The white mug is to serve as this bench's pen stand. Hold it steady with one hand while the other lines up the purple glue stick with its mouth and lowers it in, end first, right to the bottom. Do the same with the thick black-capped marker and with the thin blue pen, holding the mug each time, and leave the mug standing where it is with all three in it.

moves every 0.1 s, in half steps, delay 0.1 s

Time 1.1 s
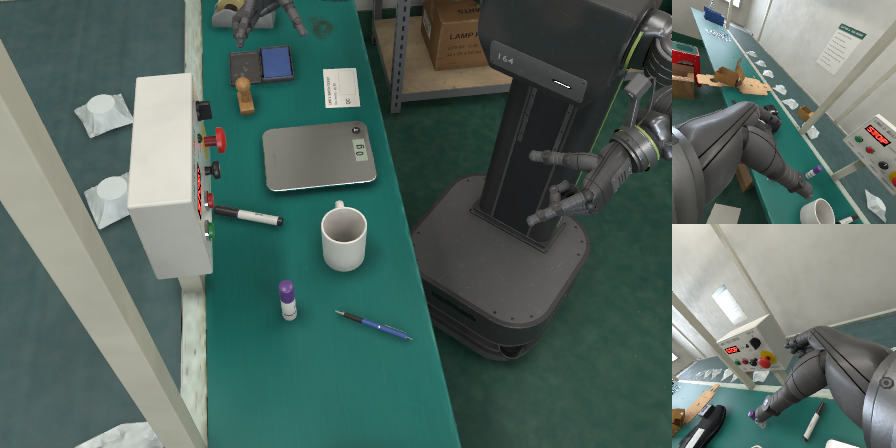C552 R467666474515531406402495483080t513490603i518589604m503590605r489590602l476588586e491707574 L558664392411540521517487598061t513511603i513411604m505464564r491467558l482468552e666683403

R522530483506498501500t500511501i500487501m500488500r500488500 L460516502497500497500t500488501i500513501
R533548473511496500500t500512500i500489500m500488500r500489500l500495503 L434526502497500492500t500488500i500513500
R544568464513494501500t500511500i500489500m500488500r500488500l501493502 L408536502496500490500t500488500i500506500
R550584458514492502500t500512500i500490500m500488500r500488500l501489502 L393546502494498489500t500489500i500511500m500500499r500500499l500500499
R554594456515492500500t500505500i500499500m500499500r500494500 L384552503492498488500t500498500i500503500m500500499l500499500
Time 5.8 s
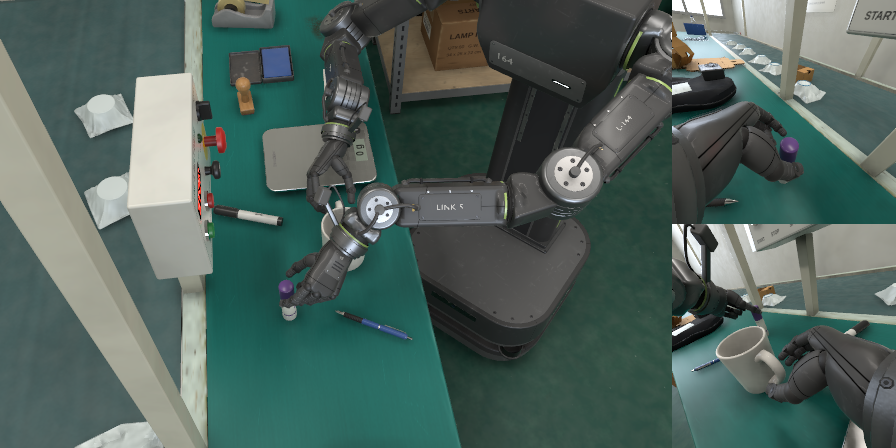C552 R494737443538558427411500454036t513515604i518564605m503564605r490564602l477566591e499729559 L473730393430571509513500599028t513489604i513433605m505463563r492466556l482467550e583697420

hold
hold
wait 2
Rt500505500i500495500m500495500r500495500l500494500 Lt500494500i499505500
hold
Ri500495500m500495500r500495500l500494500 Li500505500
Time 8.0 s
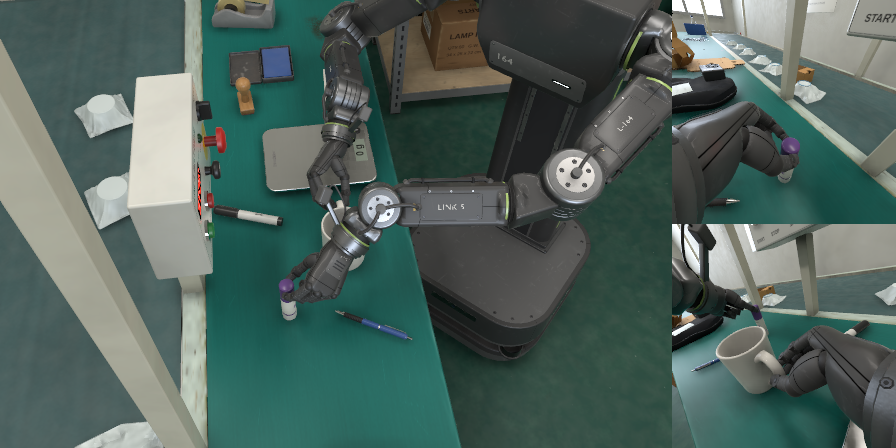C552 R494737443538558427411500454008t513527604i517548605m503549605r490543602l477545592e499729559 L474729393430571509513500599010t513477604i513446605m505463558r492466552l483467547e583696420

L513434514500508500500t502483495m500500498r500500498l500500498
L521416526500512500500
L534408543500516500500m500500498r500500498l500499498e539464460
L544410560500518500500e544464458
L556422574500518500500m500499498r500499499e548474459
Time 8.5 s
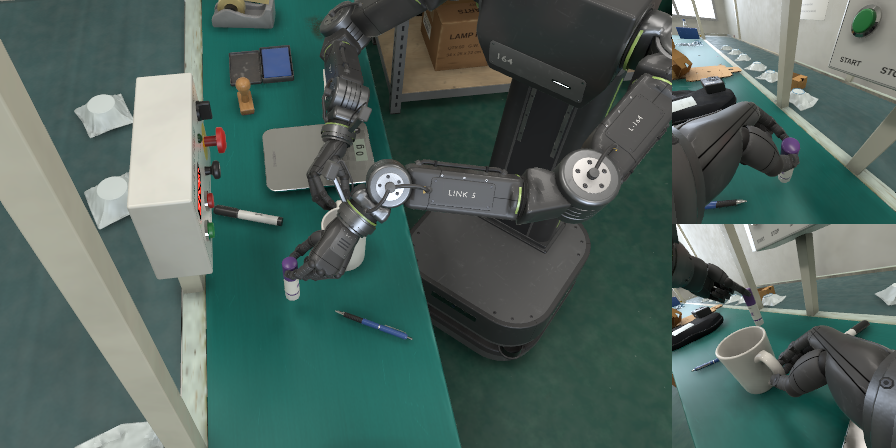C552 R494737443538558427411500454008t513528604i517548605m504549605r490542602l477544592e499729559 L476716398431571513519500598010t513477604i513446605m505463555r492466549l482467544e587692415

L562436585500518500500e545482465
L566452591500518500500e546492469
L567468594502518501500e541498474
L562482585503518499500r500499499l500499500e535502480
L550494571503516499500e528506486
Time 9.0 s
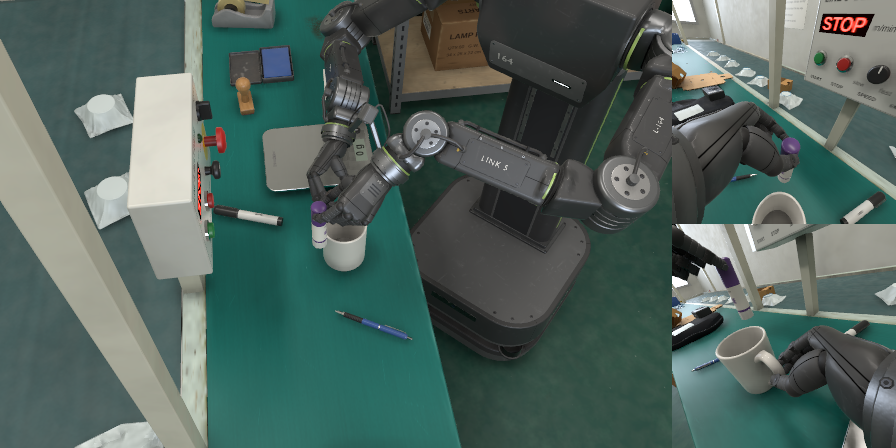C552 R494737443538558427411500454008t513528604i517548605m504549605r490542602l477544592e499729559 L488703415432571521531501595010t513477604i513446605m505462553r492466548l482466543e597688407

L537500551501512498500e517506492
L522502531e511502494
L512502514500504500500
hold
hold
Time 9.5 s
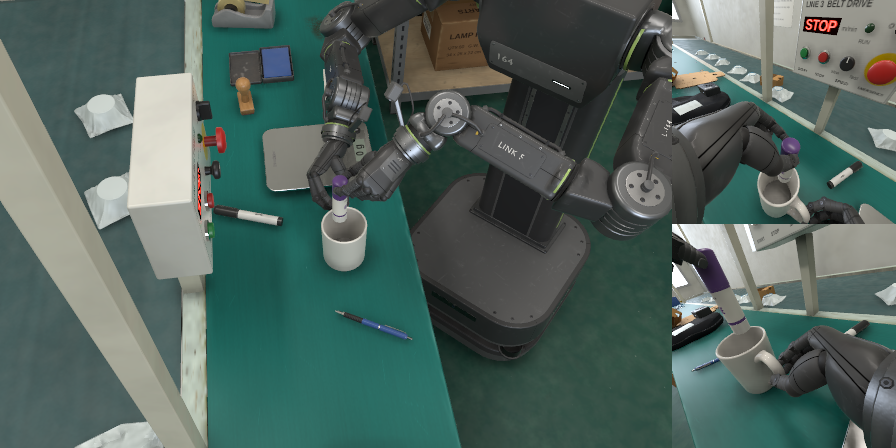C552 R494737443538558427411500454008t513528604i517548605m504549605r490542602l477544592e499729559 L495702426435571527538500592010t513477604i513446605m505462553r492465547l482465543e601688405

hold
L502504501503500499500
L499514502
L499532502504500500500
L499550502
L502570501503500499500
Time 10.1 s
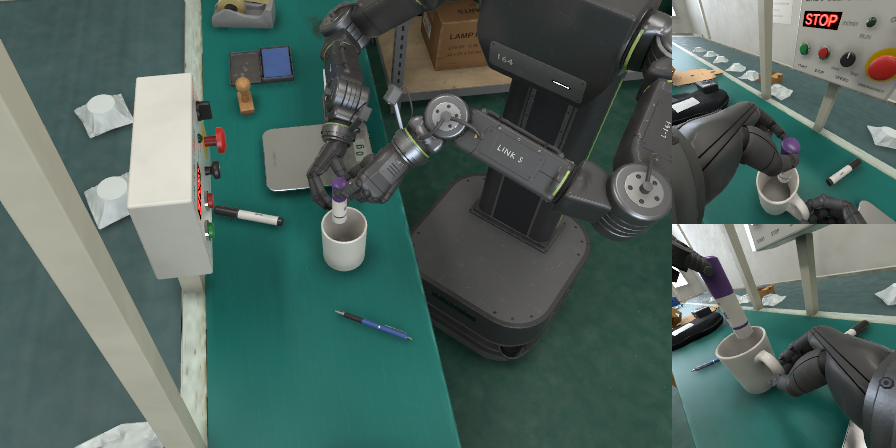C552 R494737443538558427411500454008t513528604i517548605m504549605r490542602l477544592e499729559 L495705426435571528539499592010t513477604i513446605m505462553r492465547l482465543e601690405

Rm500492497 L503582499
L504584500e510542507
L504578500e508538508
L504562502e506530507
L504544502e504524506
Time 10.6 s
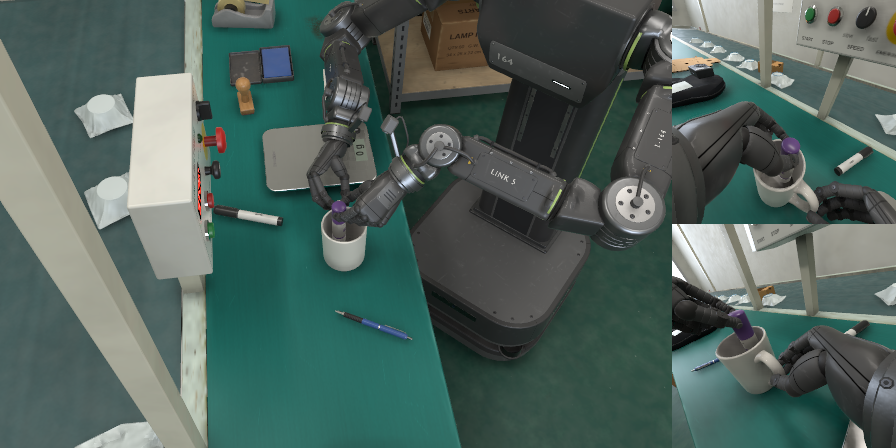C552 R494737443538558427411500454008t513528604i517548605m503549605r490542602l477544592e499729559 L495721426436571529539497592010t513477604i513446605m505462553r492465547l482465543e603699407

L502528501t503483495r499499499
L502514501
L502506501
hold
hold
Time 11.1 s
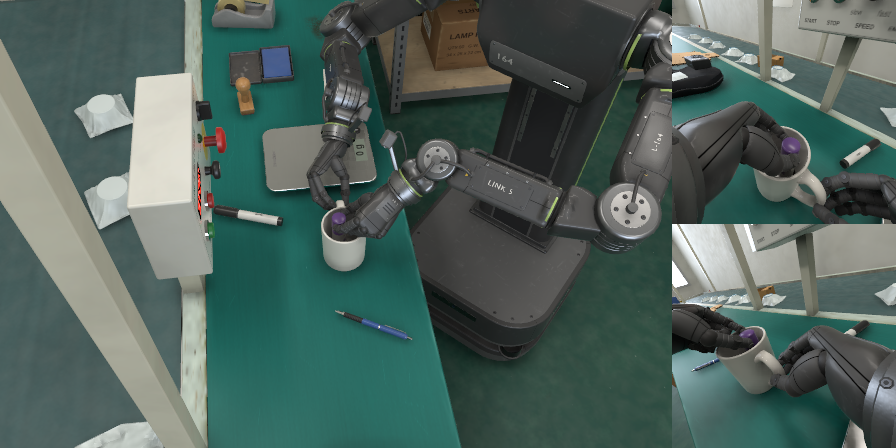C552 R494737443538558427411500454008t513528604i517548605m503549605r490542602l477544592e499729559 L495728426435571529539497592010t514477604i513446605m505462553r491464547l482465543e603702408

Lt501487496i501512496
Lt500495499i500504499
Lt500501500i500499500
Li501499500
Lt500502500i501499500
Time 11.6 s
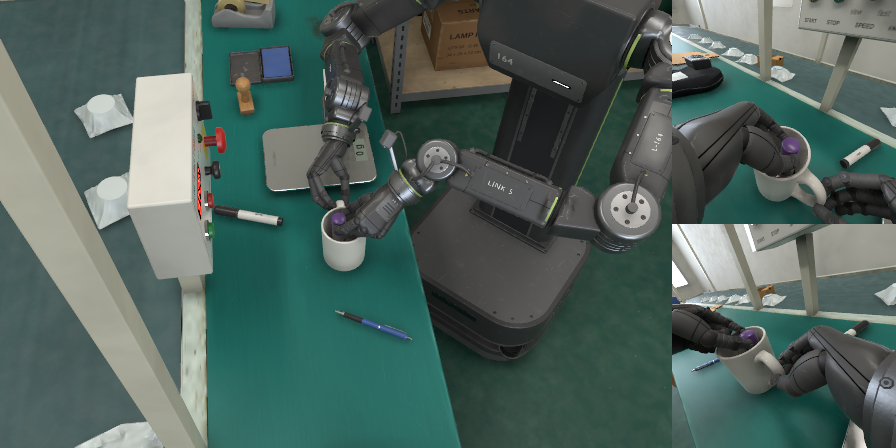C552 R494737443538558427411500454008t513528604i517548605m503549605r490542602l477544592e499729559 L495728426436571529539497592013t514478604i513444605m505462553r491464547l482465543e603702408

Lt500502500i500498500
Lt500503500i500497500
Li500498500
hold
hold
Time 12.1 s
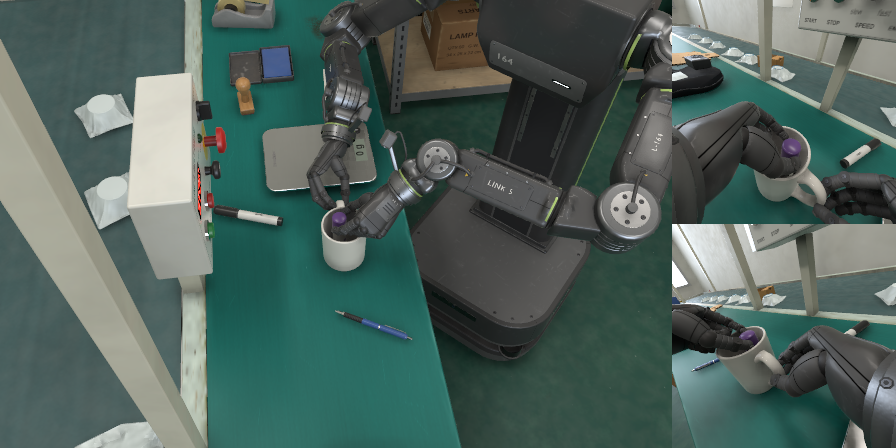C552 R494737443538558427411500454008t513528604i517548605m503549605r490542602l477544592e499729559 L495728426436571529539497592017t513482604i513441605m505462553r491464547l482465543e603702408

Rt501512496i500493498m500494497 L505492498t500501500i500499500
Rt500504499i500498499m500498499 L507482499
Rt500499500i500501500m500501500r500501500l500501500 L507466499r500500501
Rt500499500i500501500m500501500r500502500l500502500 L503452503500498500500i500499500m500501504l500501503
Rt500499500i500502500m500502500r500503500l500503500 L484442513498496499500i499499500m500500505r500502505
R500498504t500498500i500502500m500502500r500503500l500503500 L463442526498494499500t499501500m500500505r500501503l500501505e446464518
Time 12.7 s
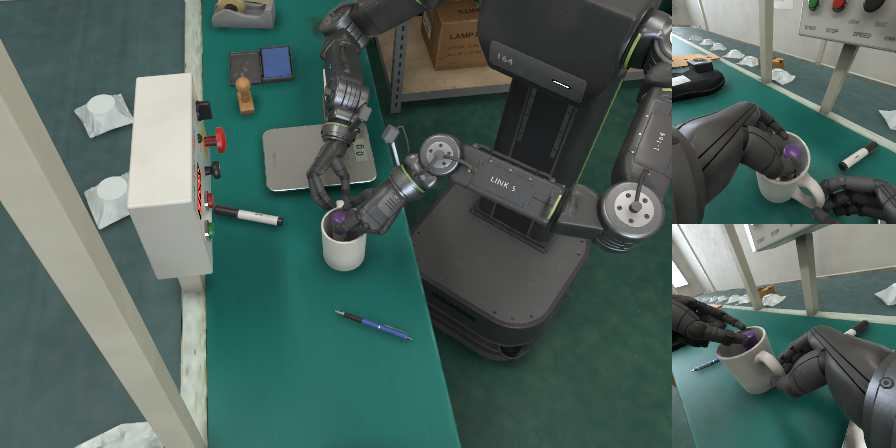C552 R494737443538558427411500454011t513526604i518550606m503550605r490543602l477545592e499729559 L496724426435571529538497592019t513483604i513440605m505463554r491464548l482465544e603700407

R495498513t500495500i500507500m500507500r500507500l500506500 L439456537497492497500m500500505r501502504e423466537
R490496524t500490500i500511500m500512500r500514500l500517500 L424476546497490497500i500499500m500501504r501502503l501501503e409474555
R479494543i500511500r500517500 L415504551497488497500r500501503e406484568
R468490565l500511500 L414528553497488497500m500500502e408492578
R457488586l500505500e479408589 L419554548496488498500l500500501e417504582
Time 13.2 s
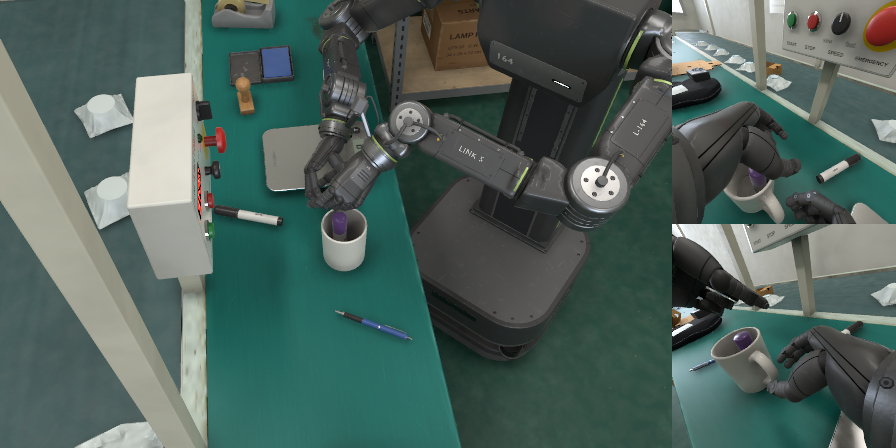C552 R492737445538558427411500454028t513519604i518559606m503560605r489554602l476557592e498726563 L485716432436572525534498594020t513483604i513439605m505464561r492467553l482467549e588694415

R452486597e482382599 L429574544496488498500r500499501e426520586
R452486597 L444588535496488498500e442530584
R458484589 L459590526496490498500e456534577
R469488567 L475576518496492498500r500500501
R481490544 L487554510
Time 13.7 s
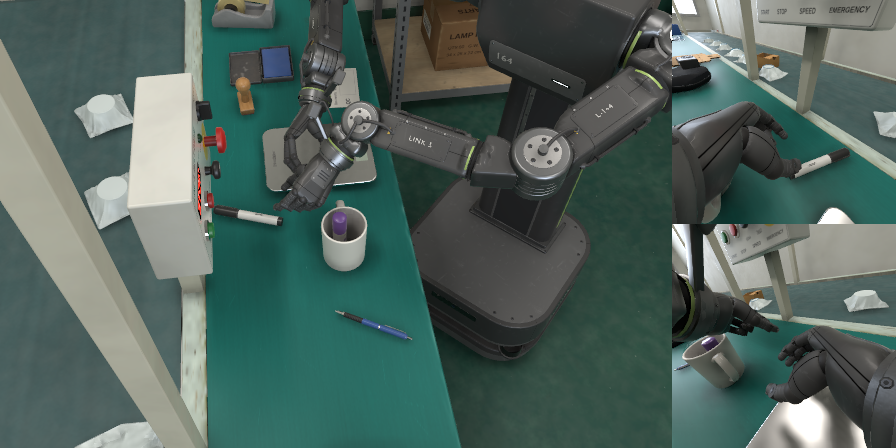C552 R481734466537557427411500454036t513515604i518563606m503563605r490564602l477565592e495703582 L467731441436575517525499597020t513483604i513438605m505463562r492466555l482467550e574697432

R492494523 L496530505
R498496510
R500498504
hold
hold
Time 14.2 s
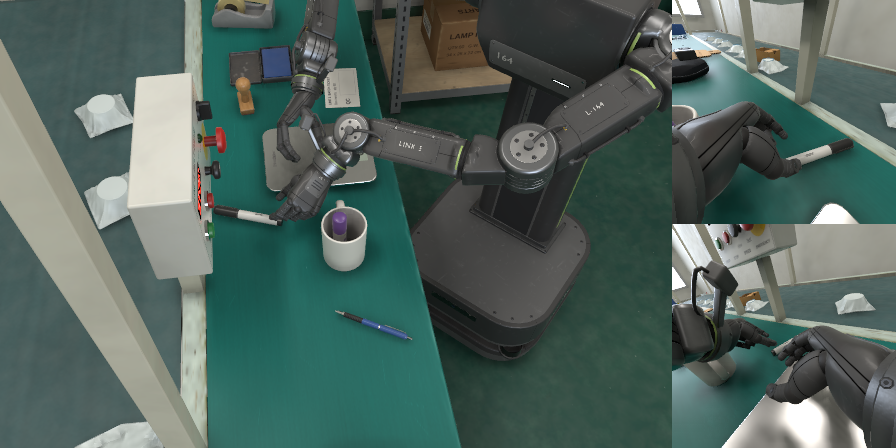C552 R479733471538557427411500454036t513515604i518563606m503563605r490564602l477565592e496696587 L465739442436575515523500597020t513483604i513438605m505463562r492466556l482467550e572700437

L502506501
L499516502
L495534502501498503500
L493546501
L492548503501498503500
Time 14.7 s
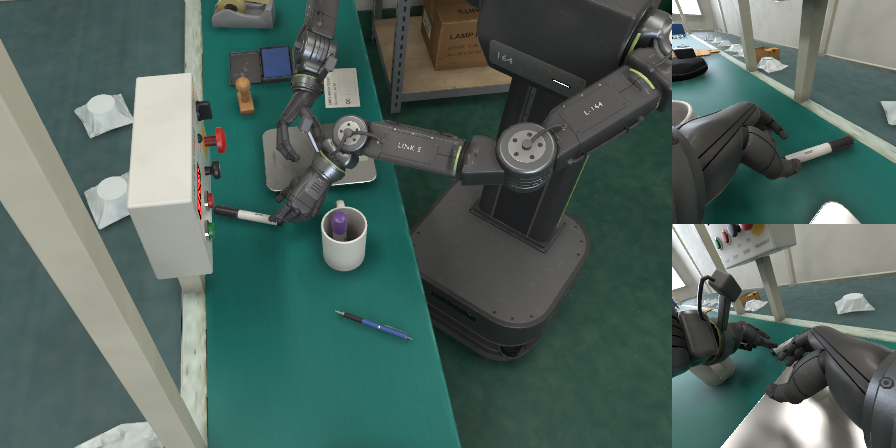C552 R478733471538558427411500454036t513515604i518563606m503563605r490564602l477565592e496696587 L465741443436575515523500597020t513483604i513438605m505463562r492466556l482467550e571702439

L494542504
L497530503
L499518502
L502508501
L502504501
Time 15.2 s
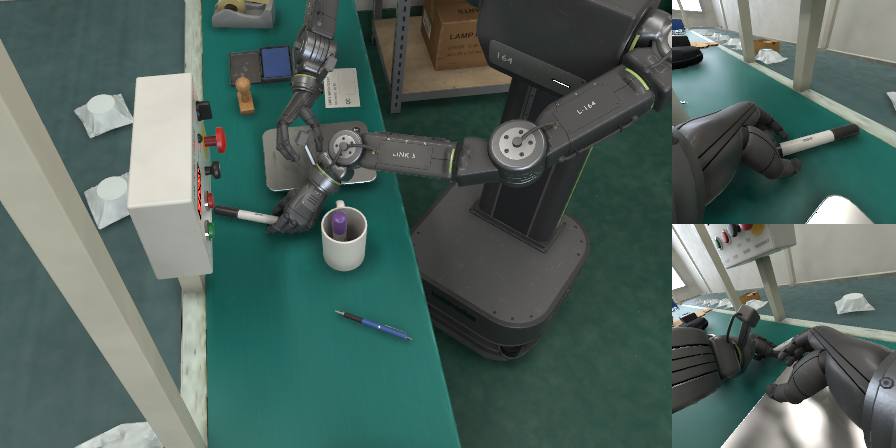C552 R478733471538558427411500454036t513515604i518563606m503563605r490564602l477565592e496696587 L463750443435574515522500598020t513483604i513438605m505463562r492466556l482467550e570705444

Lt499499500
Lt499495499i500505499m500500499r500500499l500500499
Lt500490498i501510498m500500497r500500497l501500498
Lt500484497i501516497
Lt501478494i502522493m500500497r500500497l501500498
Lt500480493i502519492m500500497l500500498
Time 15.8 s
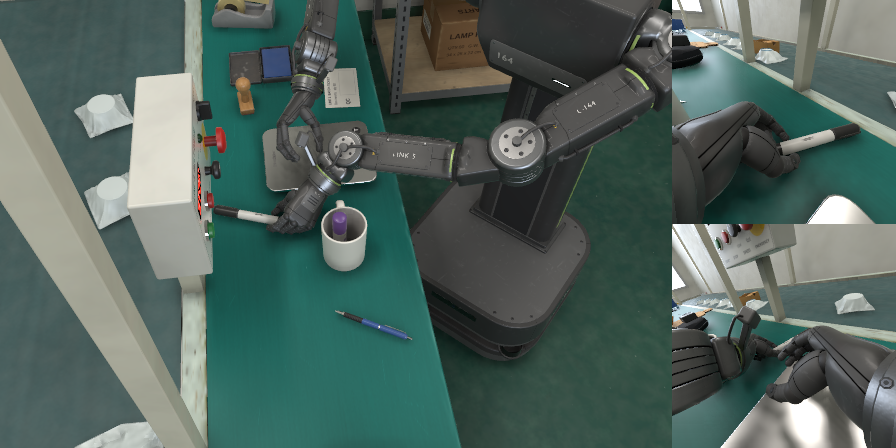C552 R478733471538558427411500454036t513515604i518563606m503563605r490564602l477565592e496696587 L463750443435574515522500598007t515475603i514447604m505463560r492466553l482467549e570706445

L504494500t501481493i503520492r500500498l500500498
L504486500499500497500t501481492m500500497r500500498l500500498
L504464500495504496500t501480492i504521492r500500498
L504438502488510493500t500486495i502514495m500500498r500500498l500499498e497462477
L505412498481516488500t499494499i501507498m500500498r500500498
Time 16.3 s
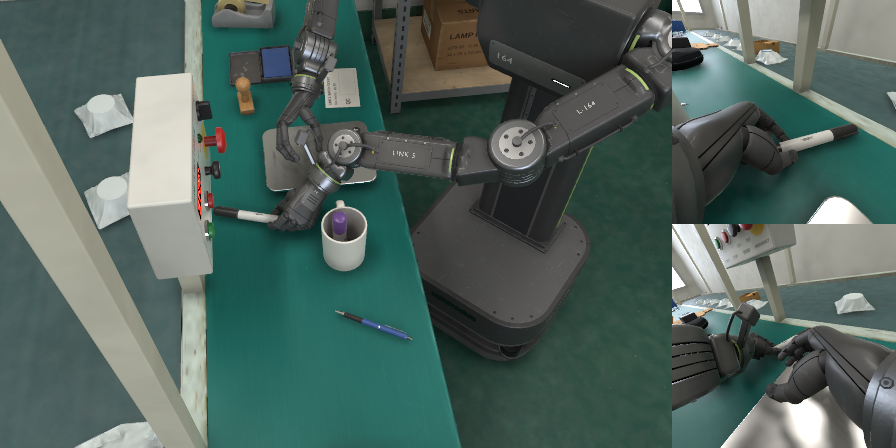C552 R478733471538558427411500454036t513515604i518563606m503563605r490564602l477565592e496696587 L463749443435575514522500598003t514472603i513449604m506463556r492467551l482467546e570705444

L506394496477520483500m500500498r500499498l500499498
L509384495474524480500t501490497i502510497m500499498
L511384494470526479500t502486495i502512495l500499499
L514388493469526480500t502484494i502515494r499499499e499424476
L517396492469526480500t503482493i503517493
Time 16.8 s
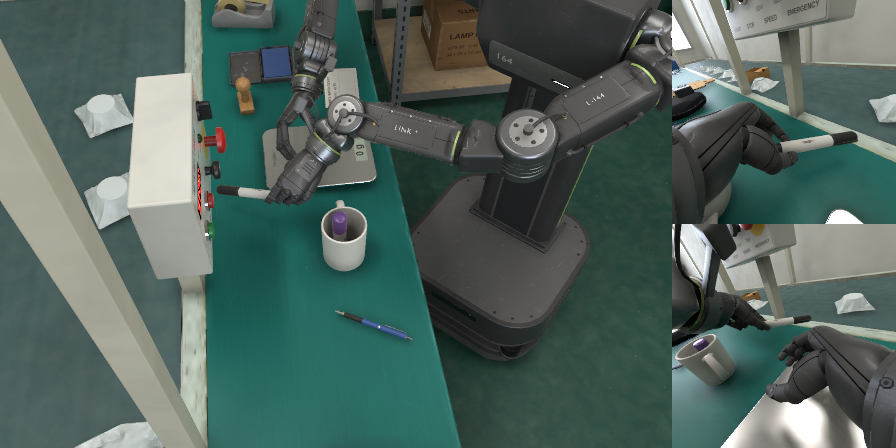C552 R478733471538558427411500454036t513515604i518563606m503563605r490564602l477565592e496697587 L464728442447584509537513592005t513473603i513449604m506462553r492466548l482466543e569692437

R503498497 L520402489469526480500t502489497i502510497r500499499
R508498491 L521408487470526479500t501492498i501507498r500499499e504424486
R515496474 L523414488470526479500e507418488
R524494458 L526420485470526479500t501492498e513426486
R533492438 L529428484470526479500e514438487
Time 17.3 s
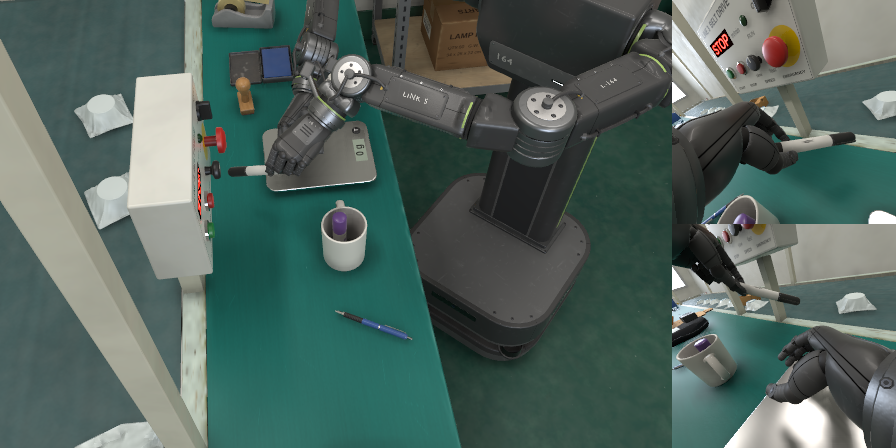C552 R479733470538558427411500454036t513515604i518563606m503563605r490564602l477565592e496698586 L468707439461592498557526578005t513473604i513448604m506462553r492464547l482465543e571676432

R541490424 L529436482470526479500e516446487
R546488417 L530442480470526479500t501490497i502510497e516454487
R545486421 L532448481470526479500
R537486440 L535454480470526479500
R524488458 L535460480470526479500
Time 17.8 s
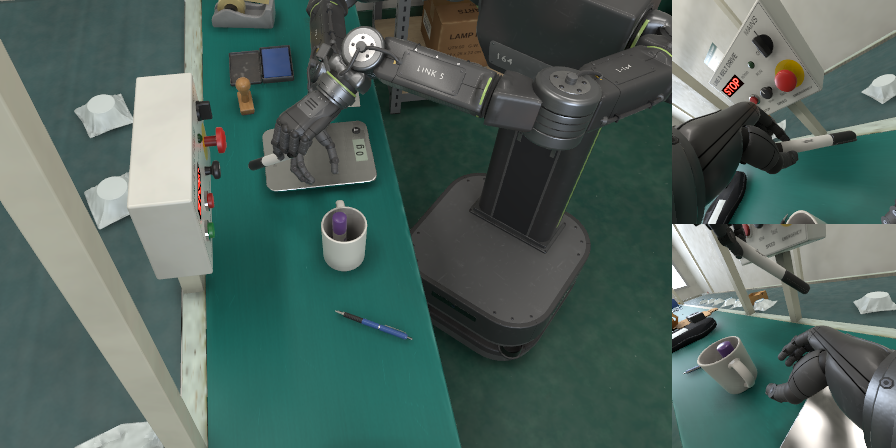C552 R487732455538558427411500454036t513515604i518563606m503563605r490564602l477565592e493713572 L474694435475595483575531559005t514473604i514448604m506462553r492464547l482465543e575664429

R513492479 L535468480470526479500
L534474482468524478500
L535480480467524480500
L536486481469526480500
L537492479470526479500
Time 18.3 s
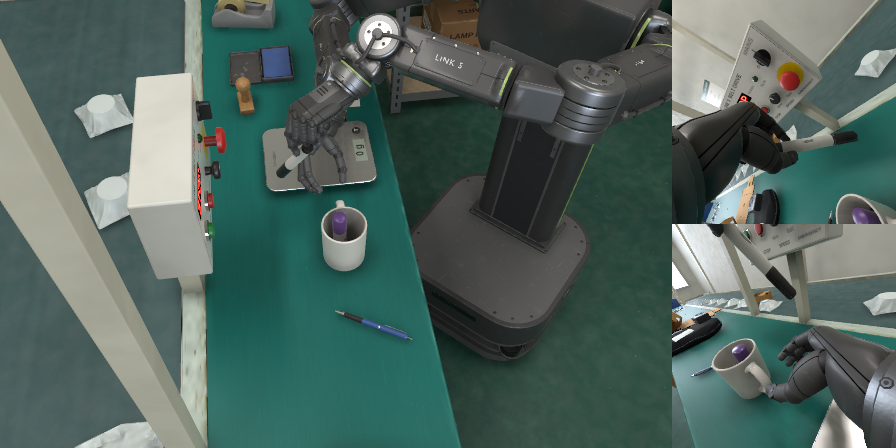C552 R490730449538558427411500454036t513515604i518563606m503563605r490564602l477565592e493718566 L481687430485592464589529536005t514473604i514449605m506462553r492464547l482465543e579657425

L536500481470526479500
L534506482470526479500e522482485
L534512482470526479500
L533516484470524479500
L531522483470524479500
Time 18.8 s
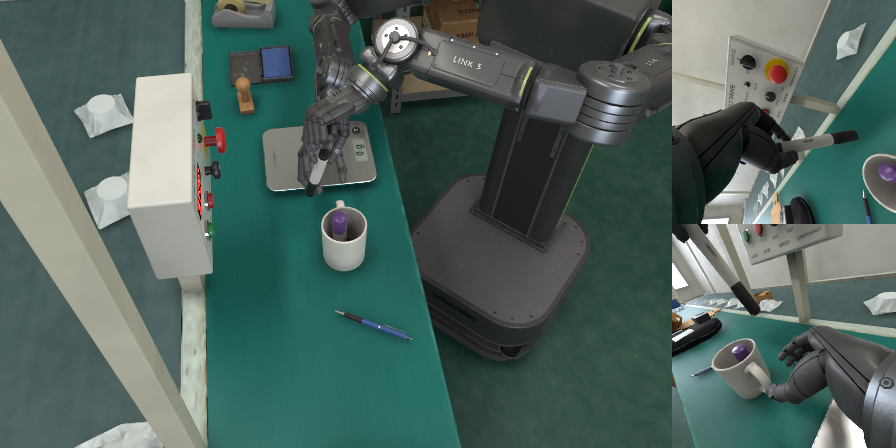C552 R490730449538558427411500454036t513515604i518563606m503563605r490564602l477565592e493718566 L488687425490584447597520512005t514473604i514449605m506462553r492464547l482465543e585654420

L529528484470524479500
L528532486472524479500
L524530489476520481500
L519524491482516486500
L513516495489510491500
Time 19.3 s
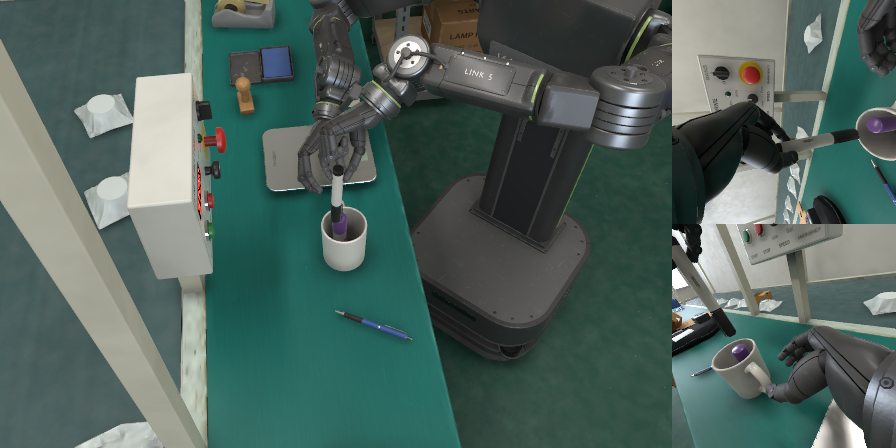C552 R490730449538558427411500454036t513515604i518563606m503563605r490564602l477565592e493718566 L494693422491572431600505492005t514473604i514449605m506462553r492464547l482465543e589653417

hold
hold
Lt502489497i501509497
hold
hold
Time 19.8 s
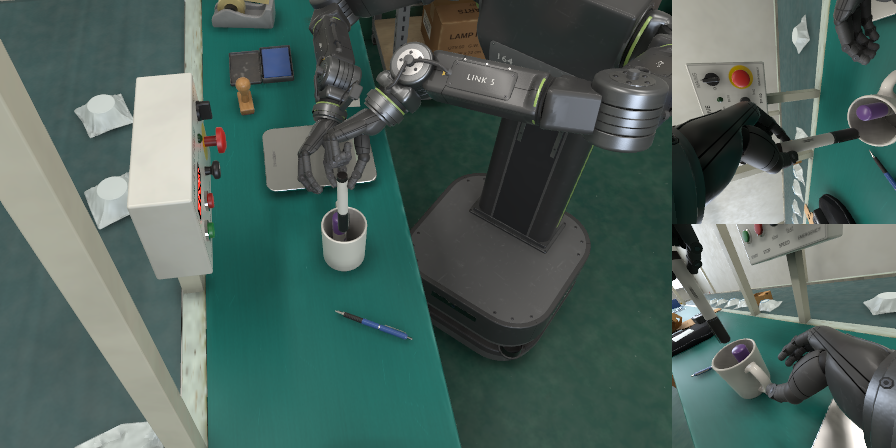C552 R490730449538558427411500454036t513515604i518563606m503563605r490564602l477565592e493718566 L495695421491569428599500487005t514473604i514448605m506462553r492464547l482465543e590653417

R508504497
R512510492499500502500
R516520483499502502500
R519526476
R521528472
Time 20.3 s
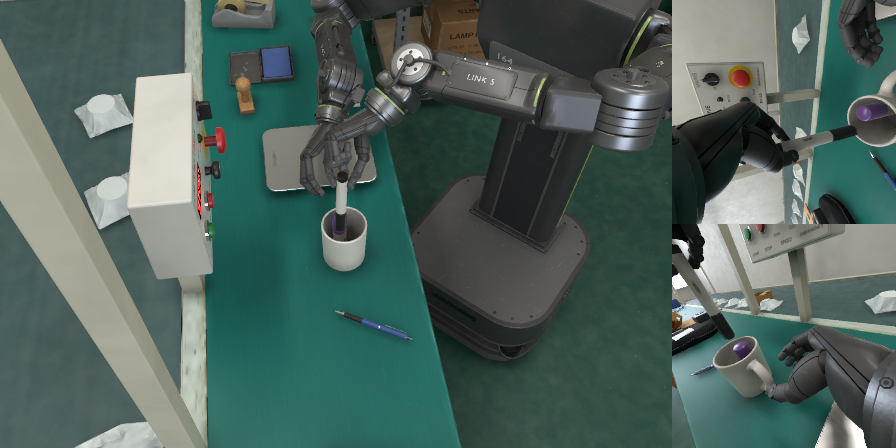C552 R491732448537558427411500454036t513515604i518563606m503563605r490564602l477565592e494720565 L495695421491569428599500487005t515473604i513448605m506462553r492464547l482465543e590653417

R520526474
R512518481
R509510489
R504504495
hold
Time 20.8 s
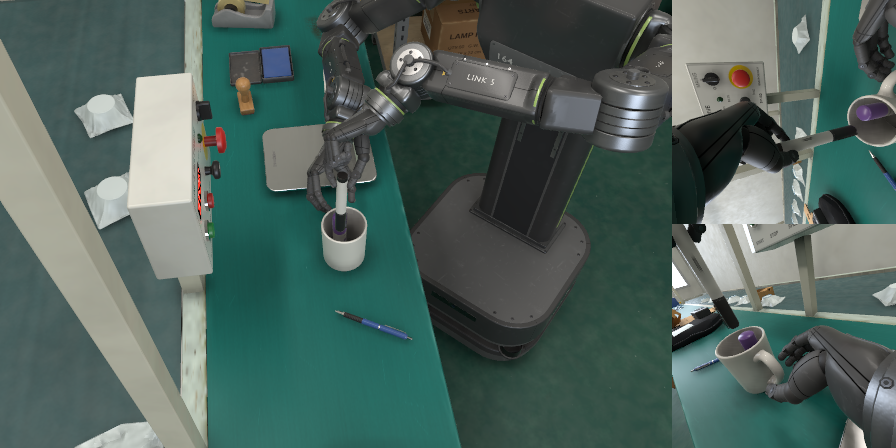C552 R494737443537558427411500455036t513515604i518563606m503563605r490564602l477565592e497727560 L495695421491569428599500487005t515473604i513448605m506462553r492464547l482465543e590653417

hold
hold
Rt500503500i500497500m500497500r500497500l500497500 Lt500491497
Rt500505500i500494500m500495500r500495500l500495500 Li501508498
Rm500495500r500495500 Lt500492498
Rt500504500i500494500m500495500r500494500l500495500 Lt501493498i501507498
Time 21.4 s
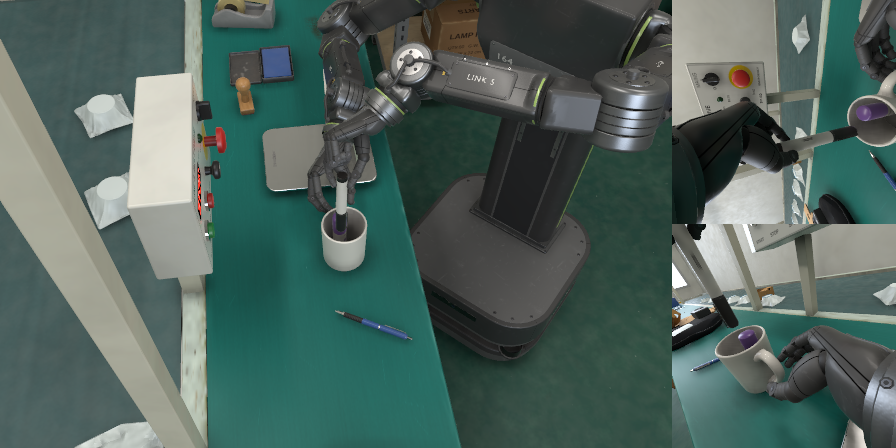C552 R494737443537558427411500455028t513518604i518559606m503560605r490560602l476562592e498727560 L495695421491569428599500487005t514473604i513448605m506462553r492464547l482465543e590653417

Rt500504500i500494500m500495500r500494500l500495500
Ri500494500m500495500r500494500l500495500 Lt500494498
Rt500504500i500494500m500495500r500494500l501494500 Lr500499500
Rt500504500i500494500m500495500r500494500l501494500
Rt500504500i500494500m500495500r500494500l500494500 Li500506498
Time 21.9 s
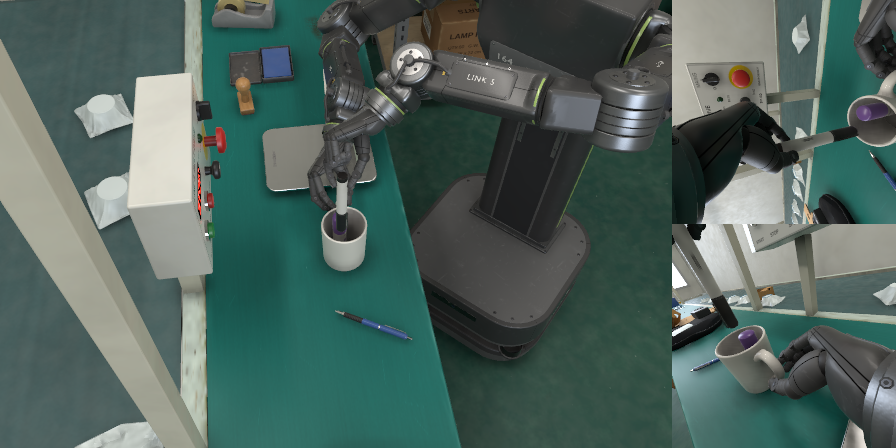C552 R494737443537558427411500455016t513523604i518551606m503553605r490552602l477555592e498727560 L495695421491569428599500487005t514473604i513448605m506462553r492464547l482465543e590653417

Rt500504500i500498499m500495500r500494500l500495500
Rt499500500m500494500r500494500l500495500 Lr500500501
Rt500506498i499494498m501498499l500494500
Rt501513496i499491498m501498498
Rt502519493i499489496m501497497
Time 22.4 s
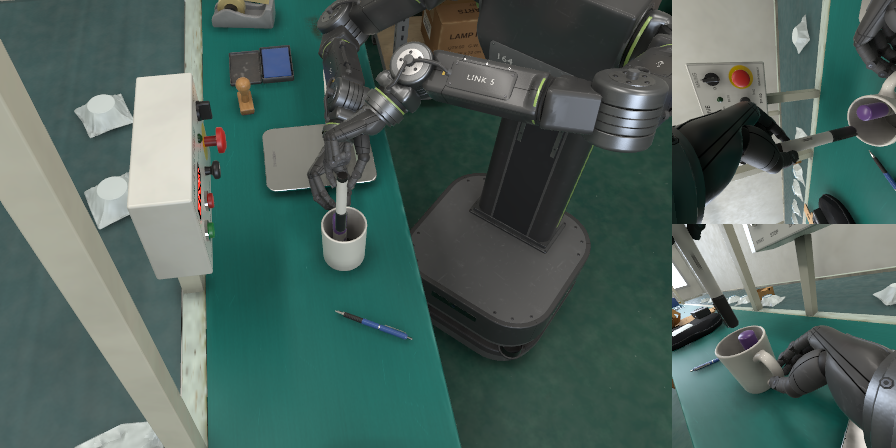C552 R494737443537558427411499455010t513525604i517547605m503548606r489543603l477545592e498727560 L495695421491569428599500487005t514473604i513448605m506462553r492464548l482465543e590653417

hold
Ri500489496m500495498r500499500 L504502500
Rm500494498 L505510498502500501500
Rt501517494 L506526496504500502500
L505546498e499522493
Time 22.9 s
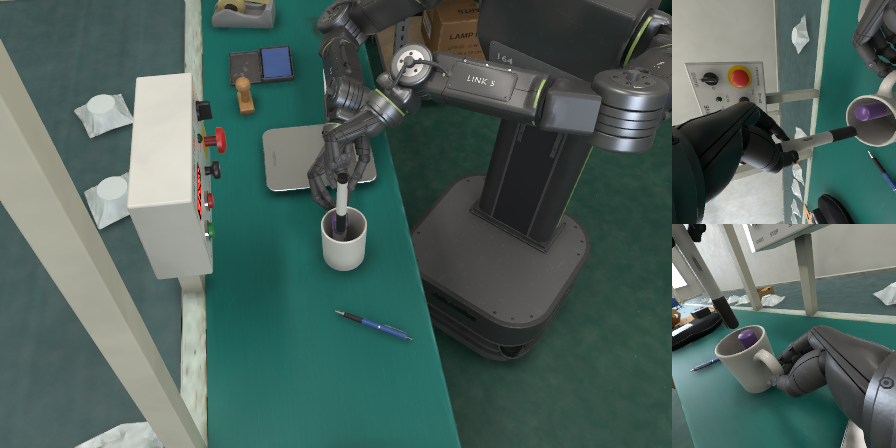C552 R494737443537558427411500455008t513527604i519547606m503549605r489541603l477543592e498727560 L496696421491569429599501487005t514473604i513448605m506462553r492464548l482465543e590654416

L503568497e492532494
L503586499502500501500e490542493
L503590499
L504584502
L503566503
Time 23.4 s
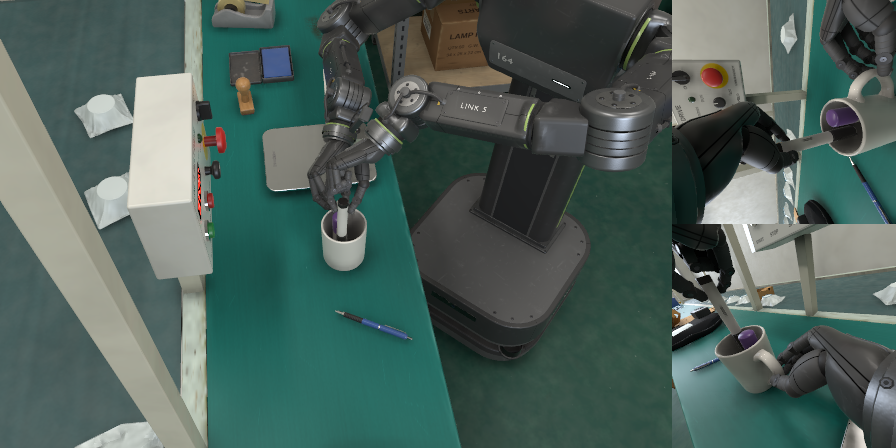C552 R494737443537558427411500455008t513527604i519547606m503549605r489541603l477543592e498727560 L496712420490570430599501487005t514473604i513448605m506462553r492464548l482465543e589661415

L504550502
L504530502
L504518500
hold
hold
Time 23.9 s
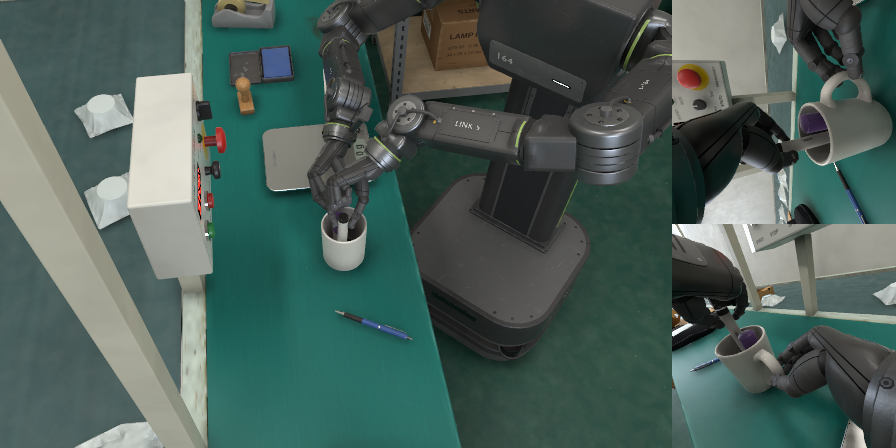C552 R494737443537558427411500455008t513527604i519547606m503549605r489541603l477543592e498727560 L496721420490570430599501487005t514473604i513448605m506462553r492464548l482465543e587667414

Rt502517494i498488495 L502500501
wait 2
Lt499494499m500500501
Lt499499500i500500501
Lt499511503i499487503m500501502r500501501l500500501
Lt499526502i498472501m500502504r500502503l501501502
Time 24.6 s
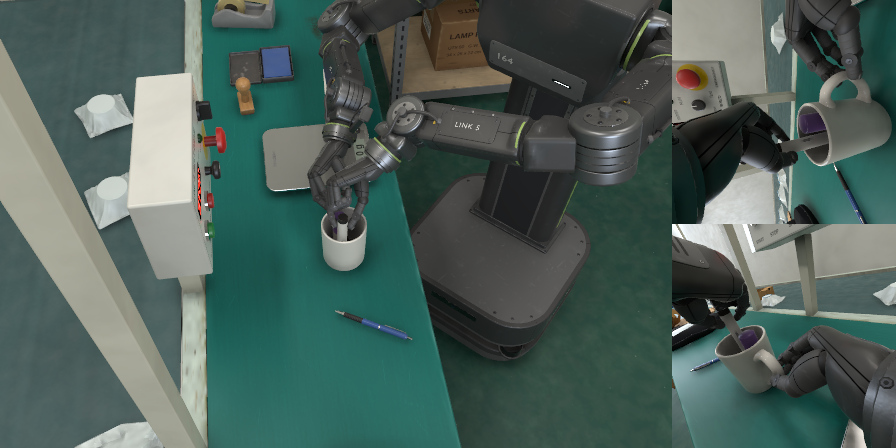C552 R494737443537558427411500455008t513527604i518547606m503548605r489541603l477543592e498727560 L496721420490570430599501487007t513474604i513446606m506462553r492464548l482465543e587667414

Lt500532499i499472499m500501504r500502505l501502504
Lt501524497i501478496m500500507r500501503l500501503
Lt501515497l500502503
Lr500500502l500501502
hold
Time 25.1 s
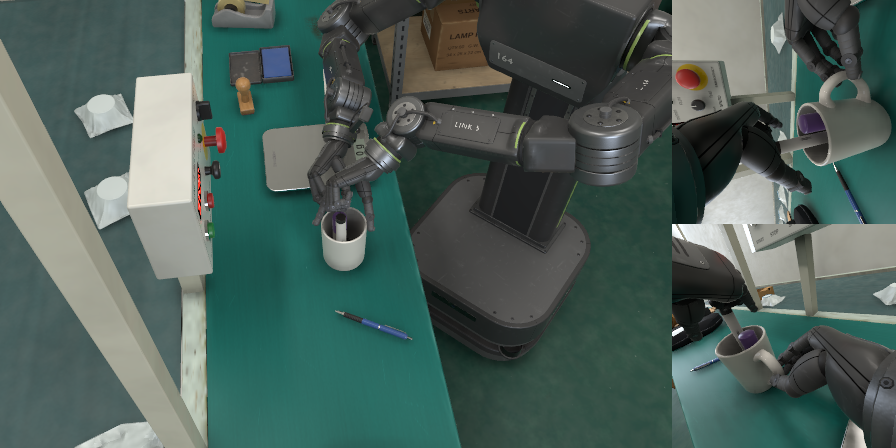C552 R494737443537558427411500455008t513527604i518547606m503548605r489541603l477543592e498727560 L496721420490570430599501487057t513509604i512415605m506464561r492466552l482468548e587668414

Ll500500501
Lr500500502l500500501
Lt500497501i500504501l500499501
L503490503t500492501i500509495
L506482507t500490497i500511491
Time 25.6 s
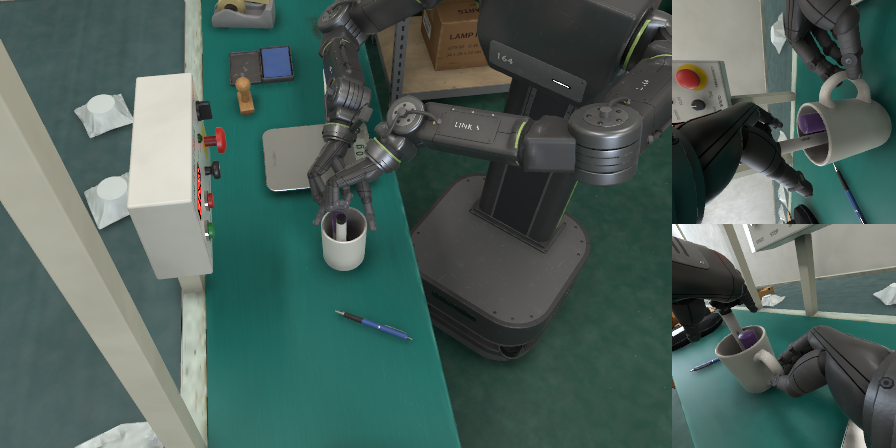C552 R494737443537558427411500455008t513527604i518547606m503548605r489541603l477543592e498727560 L496721420490570430599501487056t513509604i513417606m506464562r492466555l482467549e587667414

L507468509504498502500t499488492i500508488
L509460508507496503500t500489487i501508489
L514458497514488508500t500489489i501510494e514480493
L517464486519482510500t501489493i501510497
L521474472524476515500t500490498i500505500
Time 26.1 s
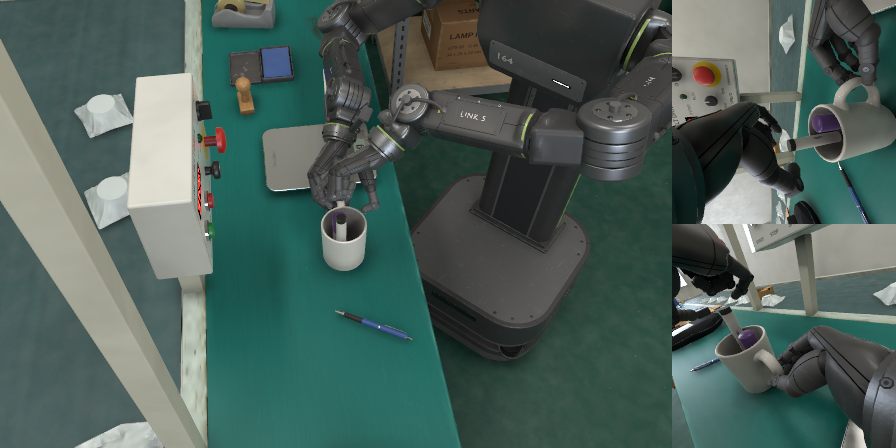C552 R494737443537558427411500455008t513527604i518547606m503548605r489541603l477543592e498727560 L497715421491574433600504491028t513490592i514435591m506464562r492466555l482467550e589665414

L524482465528474516500t500495499i500505500
L526490459530474517500t500498500
L527494457532472518500
L528498455532472518500t500499500
L529502453530472517500t500498500
